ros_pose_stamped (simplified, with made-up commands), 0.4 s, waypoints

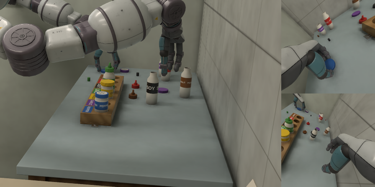R 878 -1 218, 0 0 -100, 23 97 0, 64, tips 22 16 154, 34 100 155, 9 100 155. L 471 668 21, 2 1 -100, -96 -28 -2, 48, tips 21 -23 153, 34 -91 155, 9 -91 154. Base. Camera 1040 -1432 554, -17 94 -29, 98 20 7
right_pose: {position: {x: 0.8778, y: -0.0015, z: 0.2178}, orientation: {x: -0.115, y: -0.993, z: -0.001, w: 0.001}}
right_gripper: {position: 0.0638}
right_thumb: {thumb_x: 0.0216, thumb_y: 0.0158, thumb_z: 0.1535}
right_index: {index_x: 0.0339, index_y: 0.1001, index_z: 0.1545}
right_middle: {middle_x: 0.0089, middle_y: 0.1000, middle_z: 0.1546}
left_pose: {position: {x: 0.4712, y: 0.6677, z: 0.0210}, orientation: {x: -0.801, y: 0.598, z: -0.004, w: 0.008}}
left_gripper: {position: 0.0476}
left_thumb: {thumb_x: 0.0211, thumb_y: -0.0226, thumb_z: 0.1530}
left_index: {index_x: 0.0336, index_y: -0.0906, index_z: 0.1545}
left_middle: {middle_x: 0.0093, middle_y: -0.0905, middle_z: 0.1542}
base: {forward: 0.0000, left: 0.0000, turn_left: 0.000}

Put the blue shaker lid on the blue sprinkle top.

right_pose: {position: {x: 0.8780, y: -0.0013, z: 0.2178}, orientation: {x: -0.115, y: -0.993, z: -0.001, w: 0.001}}
right_gripper: {position: 0.0642}
right_thumb: {thumb_x: 0.0217, thumb_y: 0.0152, thumb_z: 0.1535}
right_index: {index_x: 0.0339, index_y: 0.1006, index_z: 0.1545}
right_middle: {middle_x: 0.0089, middle_y: 0.1001, middle_z: 0.1546}
left_pose: {position: {x: 0.4766, y: 0.6499, z: 0.0805}, orientation: {x: -0.802, y: 0.598, z: -0.007, w: 0.005}}
left_gripper: {position: 0.0326}
left_thumb: {thumb_x: 0.0219, thumb_y: -0.0345, thumb_z: 0.1514}
left_index: {index_x: 0.0336, index_y: -0.0846, index_z: 0.1535}
left_middle: {middle_x: 0.0093, middle_y: -0.0846, middle_z: 0.1532}
base: {forward: -0.0001, left: 0.0000, turn_left: 0.000}
